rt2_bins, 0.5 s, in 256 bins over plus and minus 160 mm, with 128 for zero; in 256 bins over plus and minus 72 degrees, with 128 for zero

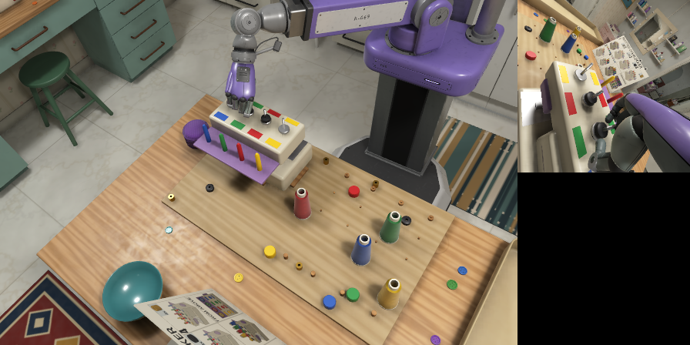R 549 -269 212, 9 -15 -98, 84 54 0, 13, tips 17 24 104, 17 71 105, 7 34 79, -9 30 71, -18 30 63. Base. Camera 1132 288 1037, -42 -40 -81, -56 82 -11

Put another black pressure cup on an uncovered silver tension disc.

0 141 152 173 129 128 117 210 128 126 128 128 130 128 127 130 134 128 129 132 128 129 130 128 128 128
